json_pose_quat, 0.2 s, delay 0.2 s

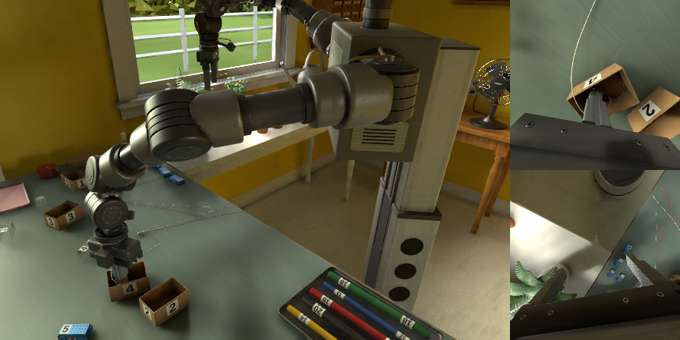R 535 -374 341, 0 0 -100, 0 100 0, 110. L 622 323 29, 0 0 -100, -97 25 0, 0. Base. Camera 250 924 654, 8 -89 -46, -100 -9 1
{"right": {"position": [0.535, -0.374, 0.341], "rotation": [0.001, 0.000, -1.000, 0.000], "gripper": 0.110}, "left": {"position": [0.622, 0.323, 0.029], "rotation": [0.000, 0.612, -0.791, 0.002], "gripper": 0.000}, "base": [0.000, 0.000, 0.000]}

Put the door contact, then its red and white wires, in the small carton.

{"left": {"position": [0.620, 0.322, 0.029], "rotation": [0.000, 0.656, -0.755, 0.002]}}
